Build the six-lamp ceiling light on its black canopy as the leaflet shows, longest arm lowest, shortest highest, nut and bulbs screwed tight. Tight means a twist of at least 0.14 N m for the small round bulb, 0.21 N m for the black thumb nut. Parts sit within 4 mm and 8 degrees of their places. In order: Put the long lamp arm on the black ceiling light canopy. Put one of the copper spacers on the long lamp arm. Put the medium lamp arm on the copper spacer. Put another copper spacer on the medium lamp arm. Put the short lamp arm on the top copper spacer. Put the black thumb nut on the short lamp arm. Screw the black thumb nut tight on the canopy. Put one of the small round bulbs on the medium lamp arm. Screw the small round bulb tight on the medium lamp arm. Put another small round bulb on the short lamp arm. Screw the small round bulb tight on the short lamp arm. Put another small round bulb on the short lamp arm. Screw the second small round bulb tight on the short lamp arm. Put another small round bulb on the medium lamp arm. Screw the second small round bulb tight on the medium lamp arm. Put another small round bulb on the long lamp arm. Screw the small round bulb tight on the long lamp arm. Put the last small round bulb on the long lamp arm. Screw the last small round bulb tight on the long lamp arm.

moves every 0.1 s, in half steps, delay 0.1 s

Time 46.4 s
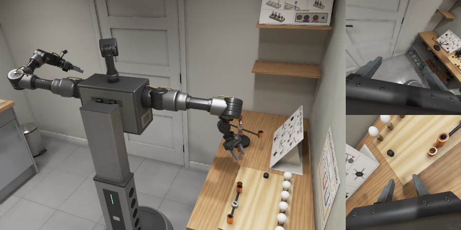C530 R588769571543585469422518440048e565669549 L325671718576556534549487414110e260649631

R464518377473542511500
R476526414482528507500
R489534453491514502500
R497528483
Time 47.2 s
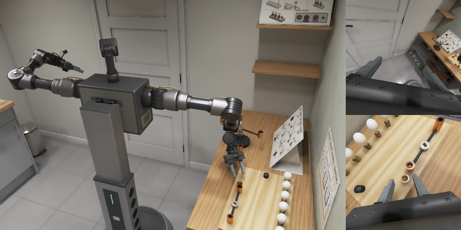C530 R581778544522579443406500465048e566673552 L325671718576556534549487414110e260648631

hold
hold
R503508496
R504520489
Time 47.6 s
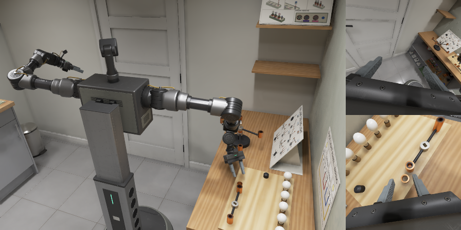C530 R581778544522579443407500465048e566672552 L325671718576556534549487414110e260648631

R506536481
R507550475
R506558481
R502556490e500536522
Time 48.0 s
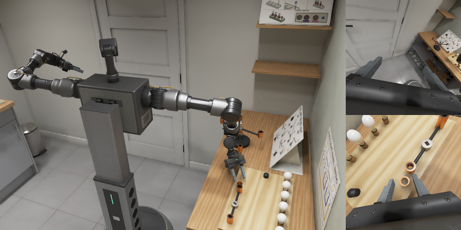C530 R583785541522579442406500465048e567675555 L325671718576556534549487414110e260648631

R500540498
R500520500
R500506502
hold
